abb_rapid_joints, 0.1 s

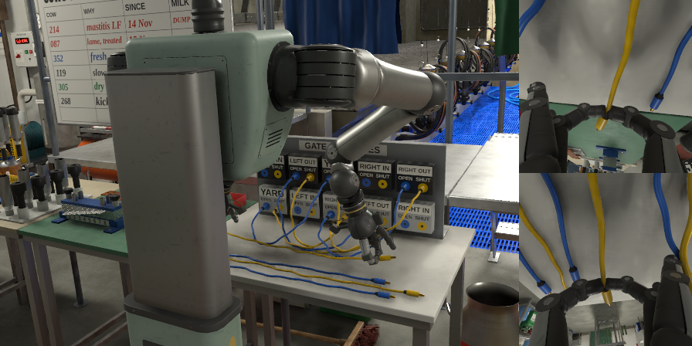R joints 80 21 -124 100 -74 -25 170, 442 -217 39, 11 -35 -93, 99 8 9, 0, tips 0 -11 127, 23 88 141, 0 6 130, -23 80 144. L joints 79 41 -119 99 -70 -30 148, 469 335 43, 12 34 -93, -99 8 -10, 0, tips 0 11 127, 23 -90 140, 0 -6 130, -23 -84 143. Torso joints 834. Base. Camera -842 -633 668, 83 49 -27, 50 -87 -6
T_ROB_R: MoveAbsJ [80.4,21.3,-124.0,100.0,-74.4,-25.1,170.0], vmax, fine, tool0;
T_ROB_R: g_MoveTo 0.0;
T_ROB_R: Set_thumb [0.0,-11.0,127.2];
T_ROB_R: Set_index [23.0,88.3,140.6];
T_ROB_R: Set_middle [0.0,6.2,129.9];
T_ROB_R: Set_ring [-23.0,79.9,144.5];
T_ROB_L: MoveAbsJ [78.8,41.2,-119.1,99.4,-69.5,-30.5,148.2], vmax, fine, tool0;
T_ROB_L: g_MoveTo 0.0;
T_ROB_L: Set_thumb [0.0,10.9,127.0];
T_ROB_L: Set_index [23.0,-89.6,139.6];
T_ROB_L: Set_middle [0.0,-5.8,129.8];
T_ROB_L: Set_ring [-23.0,-84.1,143.1];
Set_torso [833.6];
Set_base [0.0,0.0,0.0];

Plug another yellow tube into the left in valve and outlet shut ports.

T_ROB_R: MoveAbsJ [85.7,22.4,-123.0,107.8,-78.1,-23.3,171.9], vmax, fine, tool0;
T_ROB_R: Set_thumb [0.0,5.0,117.1];
T_ROB_R: Set_index [23.0,87.3,141.0];
T_ROB_R: Set_middle [0.0,-19.8,109.4];
T_ROB_R: Set_ring [-23.0,76.7,145.6];
T_ROB_L: MoveAbsJ [84.0,45.9,-118.4,109.4,-74.5,-30.3,149.6], vmax, fine, tool0;
T_ROB_L: g_MoveTo 0.4;
T_ROB_L: Set_thumb [0.0,-4.1,117.0];
T_ROB_L: Set_index [23.0,-87.2,141.2];
T_ROB_L: Set_middle [0.0,20.2,109.4];
T_ROB_L: Set_ring [-23.0,-87.1,141.1];
Set_base [-0.3,-0.1,0.0];
